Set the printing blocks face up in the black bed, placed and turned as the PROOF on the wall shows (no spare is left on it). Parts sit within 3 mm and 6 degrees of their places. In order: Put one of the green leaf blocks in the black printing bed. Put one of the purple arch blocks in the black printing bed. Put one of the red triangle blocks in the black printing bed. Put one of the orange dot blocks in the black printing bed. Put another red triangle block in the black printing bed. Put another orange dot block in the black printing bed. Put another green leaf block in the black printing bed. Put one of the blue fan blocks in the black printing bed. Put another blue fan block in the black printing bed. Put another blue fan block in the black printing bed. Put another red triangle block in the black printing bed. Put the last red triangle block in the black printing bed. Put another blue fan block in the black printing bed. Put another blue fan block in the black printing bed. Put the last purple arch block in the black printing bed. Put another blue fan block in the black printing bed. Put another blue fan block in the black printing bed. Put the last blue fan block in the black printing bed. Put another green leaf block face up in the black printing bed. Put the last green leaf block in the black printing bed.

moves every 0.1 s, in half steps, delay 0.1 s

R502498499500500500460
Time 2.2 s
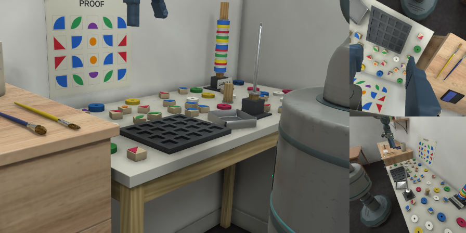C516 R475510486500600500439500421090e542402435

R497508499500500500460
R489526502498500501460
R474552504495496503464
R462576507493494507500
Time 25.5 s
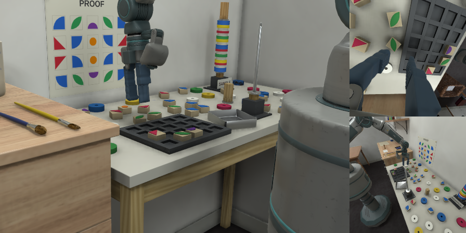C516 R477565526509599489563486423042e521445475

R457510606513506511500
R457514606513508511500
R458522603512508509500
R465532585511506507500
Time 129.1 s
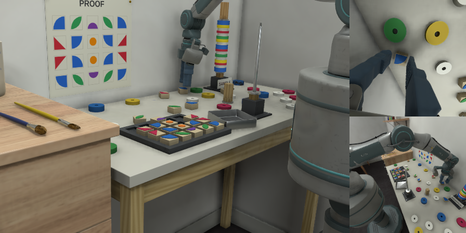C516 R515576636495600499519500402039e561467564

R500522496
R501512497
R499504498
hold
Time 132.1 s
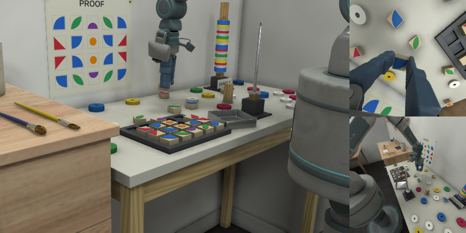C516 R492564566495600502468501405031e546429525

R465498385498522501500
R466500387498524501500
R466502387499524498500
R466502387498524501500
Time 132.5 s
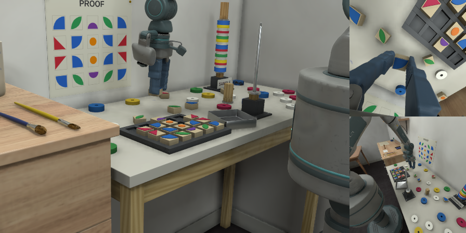C516 R485565546495600503455500411031e542427516

R466504387498522501500
R467506389498522501500
R468510390498524501500
R468514393498524501500
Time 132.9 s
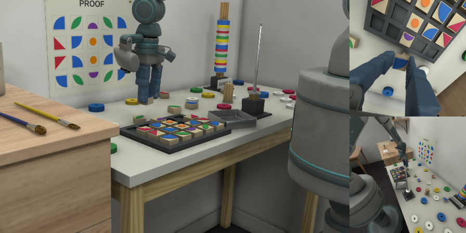C516 R477566520496600504439500421031e535428499

R474522408500520500500
R482528436500514500500
R491524466498508501500
R500512488
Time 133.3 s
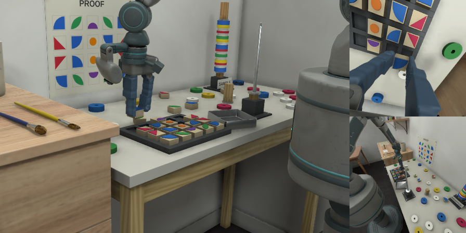C516 R472571504497600505430501429031e531431492

hold
R503496501
hold
R502506499
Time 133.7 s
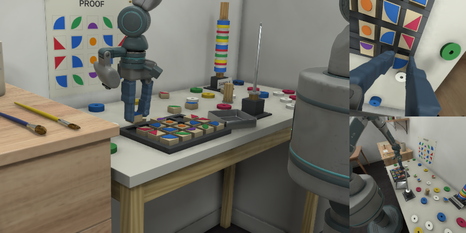C516 R471573502496600504429500430031e530432491

R503518501
R504528500
R503526501501502502500
R503520501
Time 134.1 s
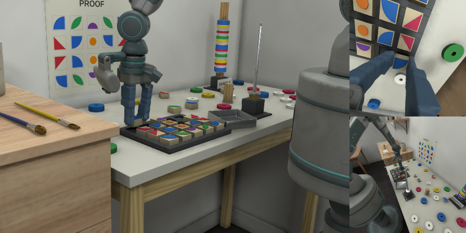C516 R471577502496600504429500430031e527436491

R503514501
R503508501
hold
hold
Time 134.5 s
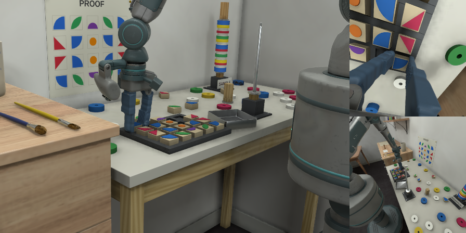C516 R471580502496600504428500430031e526437491

R503498501500500500510
R503498501500500500505
hold
hold
R502486499
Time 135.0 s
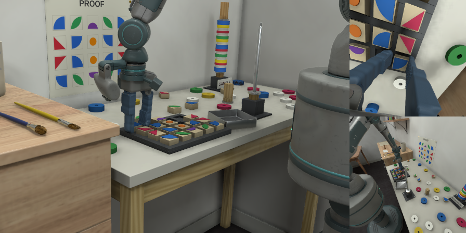C516 R471580502496600504428500430037e526437491

R502466499
R501446502500500500505
R504438507
R517442527
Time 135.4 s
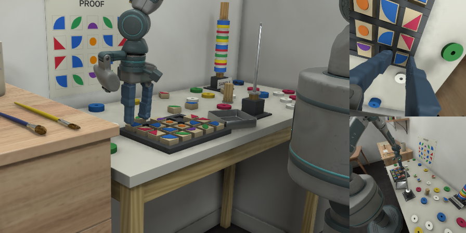C516 R471573502496600504428500430041e529433491

R534454556498498501500
R548470583498494501500
R556482595498490501500
R555492598498488501500
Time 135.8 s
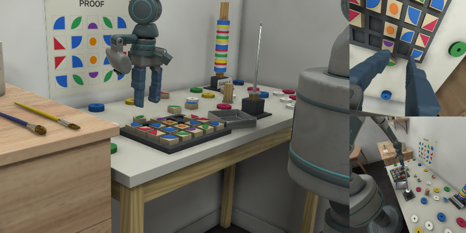C516 R478565515495600503430499428042e536426497

R557496597498486501500
R558498598498484501500
R558498598498482501500
R558500598498482501500
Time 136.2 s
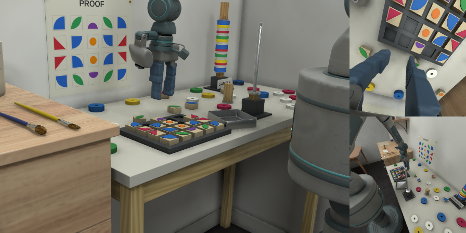C516 R489565535494600501438497421042e542423509

R558500598498484501500
R559500597498486501500
R558502596498488501500
R558502596497492499500
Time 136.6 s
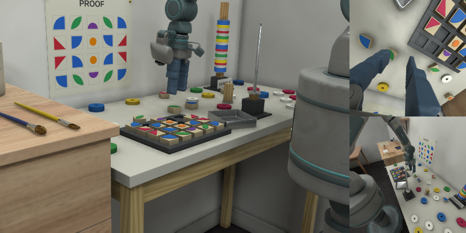C516 R503565557492600497448494415042e551424526

R560502595497496499500
R558500596498502501500
R560500595498506501500
R558498596497512502500
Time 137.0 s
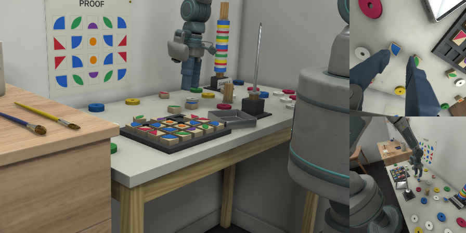C516 R515566577492600495448491415042e559427538

R559500593497518502500
R559500593497522502500
R557500594497526502500
R557498597495530503500
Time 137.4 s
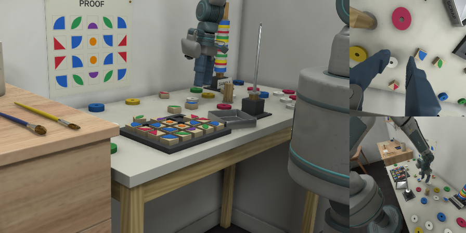C516 R525566595489599493439488422042e565430546

R557500594495532503500
R557498594493534504500
R555498593494534506500
R556502595494534506500
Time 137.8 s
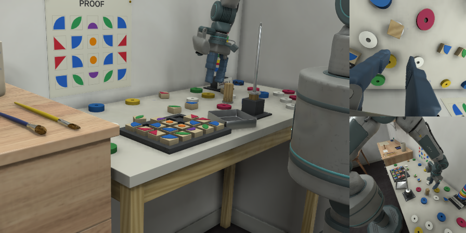C516 R538566617484598490421481441042e577439559

R556504595494534506500
R555508593495532508500
R554510591496528509500
R546516575496524509500
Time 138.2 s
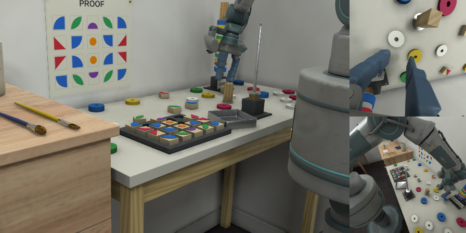C516 R550568637476597490411474461042e586450569

R532522553497516507500
R517520527498508504500
R506508510501504502500
hold
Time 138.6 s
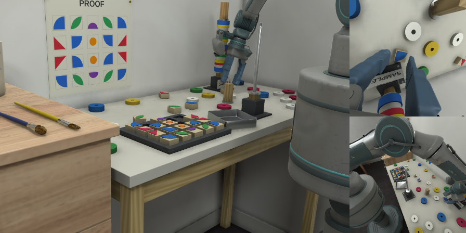C516 R554572645472596490410470469042e590458573

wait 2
R501498497
hold
R499498494
hold
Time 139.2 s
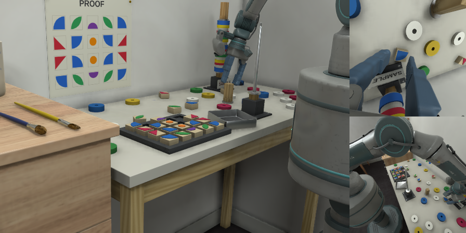C516 R554572645472596491409471469042e590458573

hold
hold
R498510497
R492522495
R491530494
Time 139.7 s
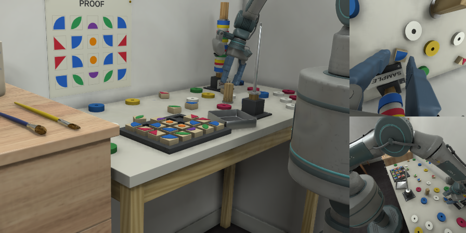C516 R554573645472596491409471469042e590458573

R492524495
R495514496
R498506497
hold
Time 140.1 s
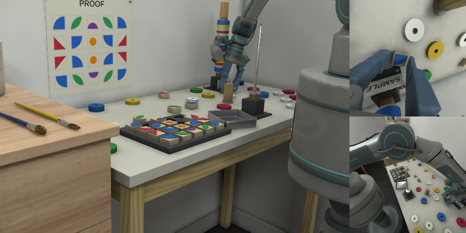C516 R552579644472596491409471469042e588462574

R501498497
R501498497500502500460
R501498497500502500460
R501496497500500500460
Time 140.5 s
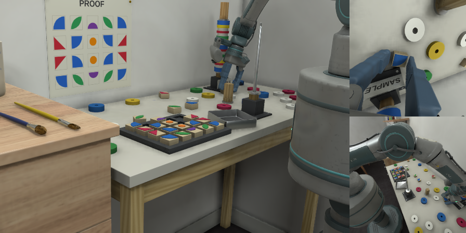C516 R552579644472596491409471470040e588463574

R501496497500500500460
hold
hold
R501492497
R501474497
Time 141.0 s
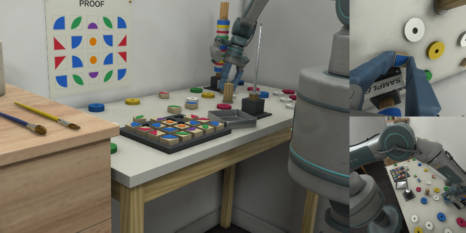C516 R552579644472596491409471470031e588463574

R500450496500498500500
R495424484500490500500
R491408470500482500500
R483412449500472500500
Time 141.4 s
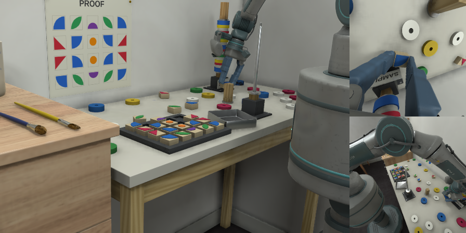C516 R552569642472596490411471466031e588452571

R479426435500464500500
R475442424499458498500
R474448420499458498500
R471456414498458501500
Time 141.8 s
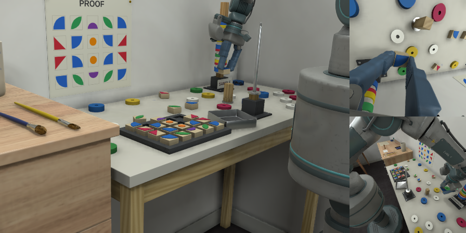C516 R547555629476596484422471444031e585439563

R471460414498460501500
R470468413497458499500
R471472410499458498500
R469478407500458500500
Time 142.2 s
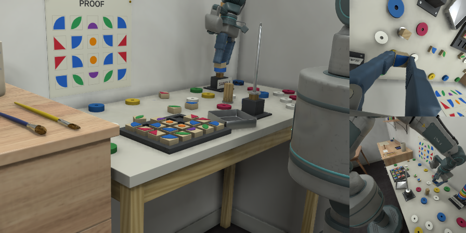C516 R541548612482596477441471424031e580429554

R469480407500460500500
R468486405498460501500
R466490406497460499500
R466494406497460499500
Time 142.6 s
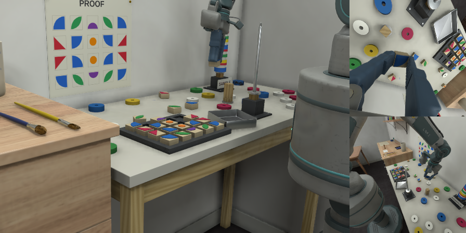C516 R534545593489596473466471411031e575422545

R467498403500458500500
R467502400500458500500
R467506400500460500500
R467510403498460501500
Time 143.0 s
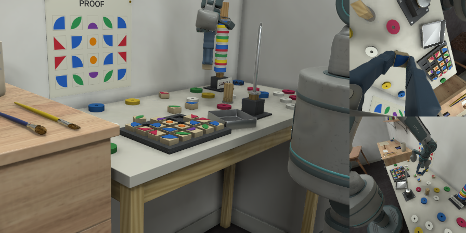C516 R528545576497596472490472405031e570419538

R467514400498460501500
R467518400498460501500
R467524400500460500500
R469530404500460500500
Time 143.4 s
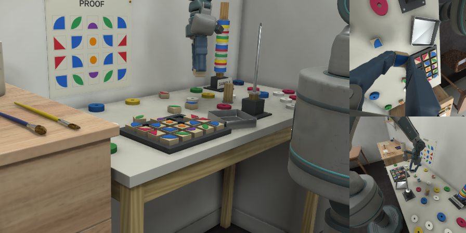C516 R521548556505596472517471406031e563417529

R472536405500460500500
R473540406498460501500
R474546408498460501500
R475550412498460501500
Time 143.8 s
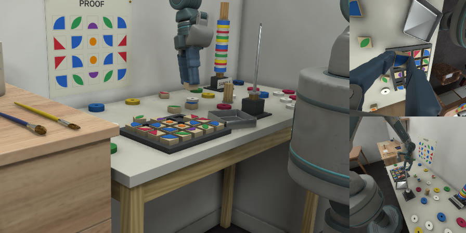C516 R514557535514596475547471416031e550420518

R477552420500462500500
R484550439500470500500
R491542463498480501500
R498524485499490503500
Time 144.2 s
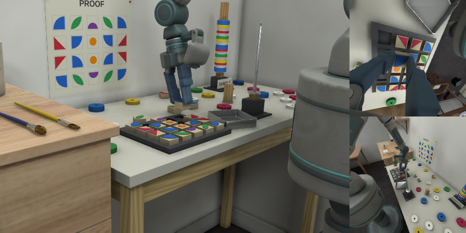C516 R509568520521596479565471430031e540427512

hold
hold
hold
hold
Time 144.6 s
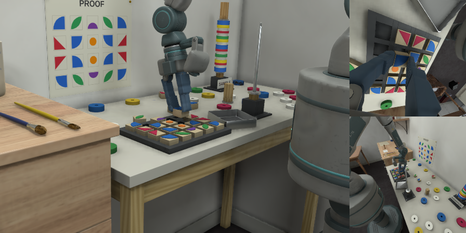C516 R509570519520596480567471432031e540427512

hold
hold
R502498503
hold
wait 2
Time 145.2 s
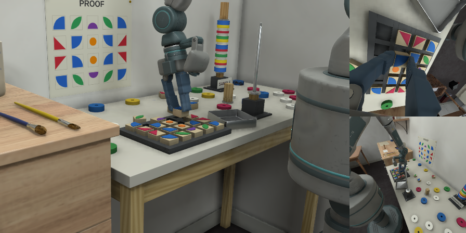C516 R509570520520596480567471432031e540427512

R502512499500502500500
R503526501
R503530501
R503524501
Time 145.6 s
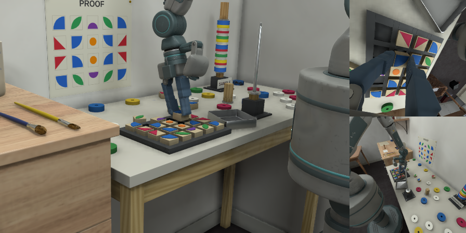C516 R509575520520596479567471431031e538430513

R503516498
R502512499
hold
hold
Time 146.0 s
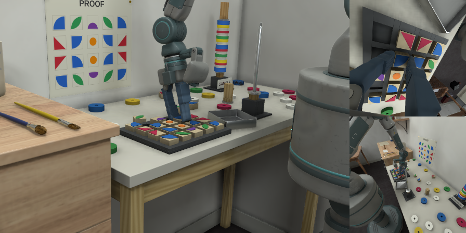C516 R509578520520596479567471431031e536432514

hold
R503498501500500500510
R503498501500500500505
hold
hold
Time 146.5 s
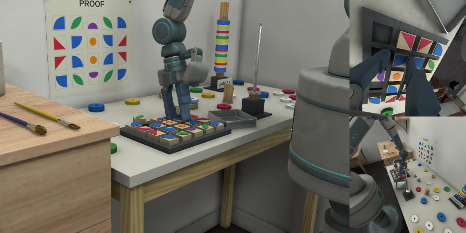C516 R509578520521596479567471431038e536433514

R502494499
R502476499
R503456501500500500505
R503444505
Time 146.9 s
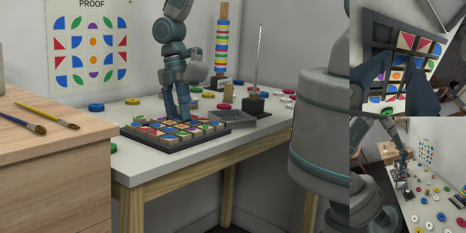C516 R509575520520596479567471431037e538430513

R505446516
R509456546
R515470578
R520482602500502500500
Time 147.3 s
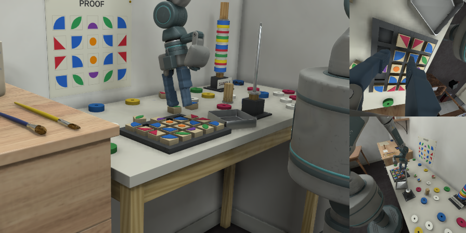C516 R510565526520596479567471431042e544425516

R521490611
R522494613
R521498611
R520502614
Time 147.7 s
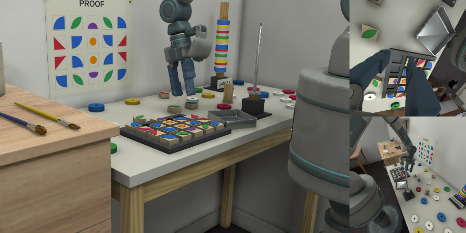C516 R514564548520596479566471431042e548428528

R519508612500502500500
R519514608
R520524598
R514534569503500501500
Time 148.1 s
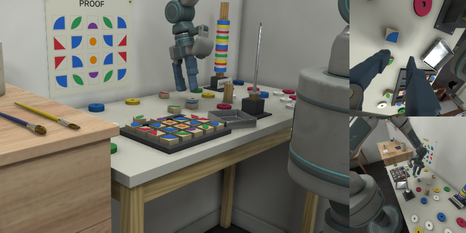C516 R518565569520595478565470430042e551434538

R509538537
R502524511
hold
hold
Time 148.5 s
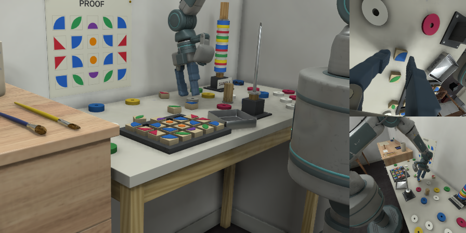C516 R520572579520596478565471430042e551442545

hold
hold
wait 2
R500498496
hold
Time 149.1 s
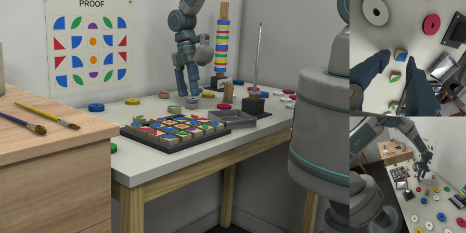C516 R519572579520596479565471430042e551442544

hold
hold
R504510495
R506524491500502500500
R508532490
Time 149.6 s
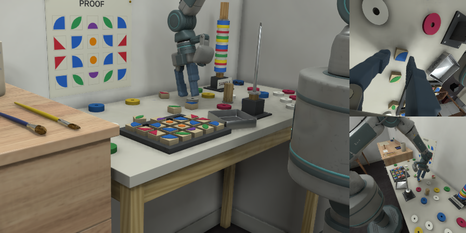C516 R520574578520596479565471430042e550443545

R507526493
R506516494
R504508495
hold
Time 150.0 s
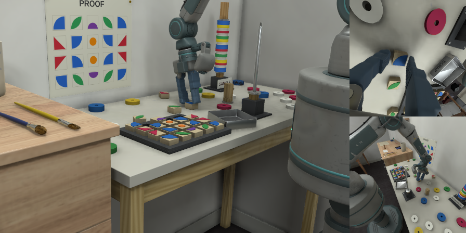C516 R521579577520596478565471430042e550445546

hold
hold
R501498497500500500460
R501498497500500500460
R501498497502500499460
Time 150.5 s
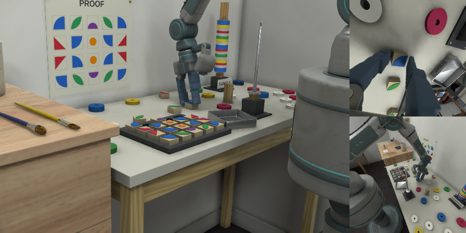C516 R521579577520596478565471430041e550445546

hold
R502496499500500500490
R500496500500500500490
R500488500500500500490
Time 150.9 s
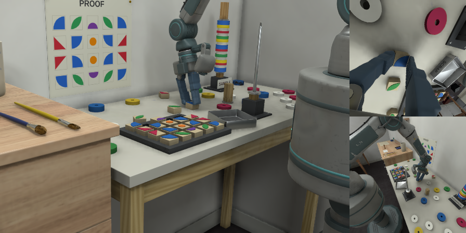C516 R521579577520596479565471429031e550445546

R501470497
R500448493
R497430488
R491430470
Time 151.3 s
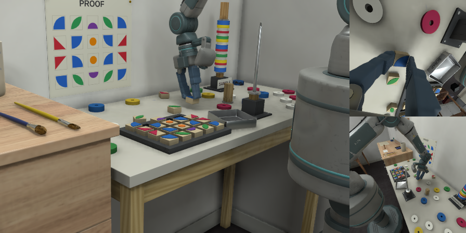C516 R521570576520596479565471429031e552439543

R484448444500498500500
R479472419
R475486405500498500500
R473494399498498501500
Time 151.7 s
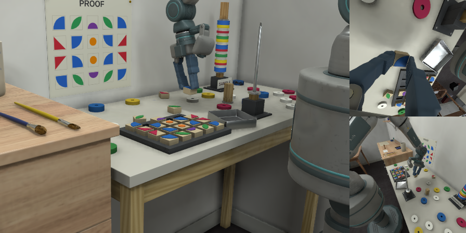C516 R516564562520596480566472430031e550430533

R472498397498498501500
R473504399497498499500
R476512407
R481522427498498501500
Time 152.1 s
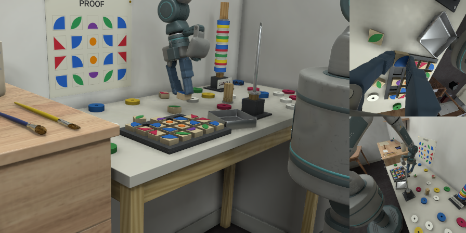C516 R511565542521596480567471431031e545428523

R490532457
R497528480
R501514495
hold
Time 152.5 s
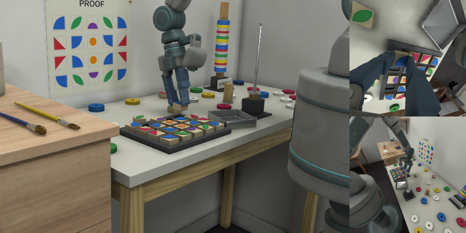C516 R509570536520596479567471432031e542430521

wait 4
R503498501
hold
R503498501
hold
hold
R500512500
